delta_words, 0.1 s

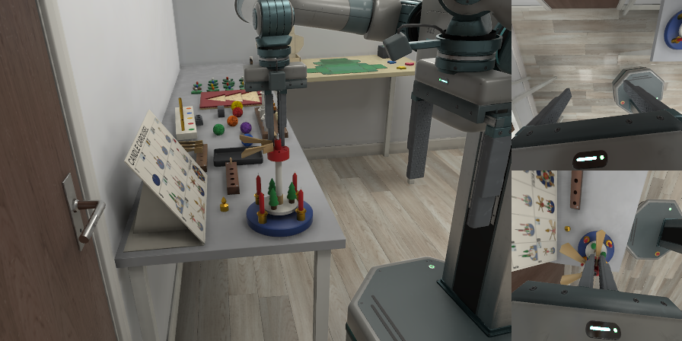R 31 348 906, 0 100 -2, 99 0 10, 11. L 242 282 517, 0 100 0, -22 0 97, 128. Base. Camera 541, -2 42 91, 100 4 0

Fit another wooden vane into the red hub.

R right 1 up 3 tipaway 0 open 6 L right 1 up 1 tipaway 0 B500500500
